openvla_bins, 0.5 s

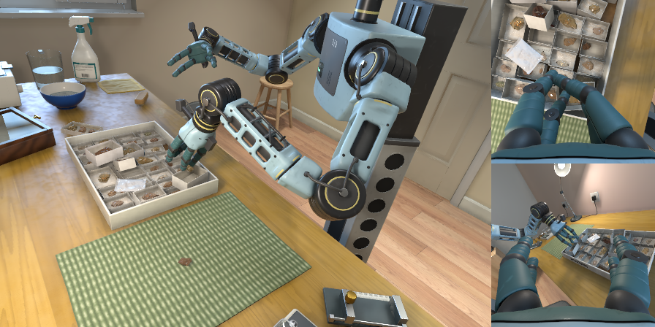R -162 -306 989, -12 62 -77, -95 15 26, 112, tips 19 -66 131, 19 66 131, -19 66 131, -19 -66 131. L -154 -15 817, -46 56 69, 64 -34 69, 0, tips 19 -21 124, 19 -31 140, -19 -12 140, -19 15 140. Camera 531, 10 -84 -53

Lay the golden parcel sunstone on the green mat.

128 128 128 128 128 128 255 128 128 128 128 128 128 128 128 128 128 128 128 138 140 100 130 114 119 0 128 128 128 128 127 129 128 128 128 128 125 127
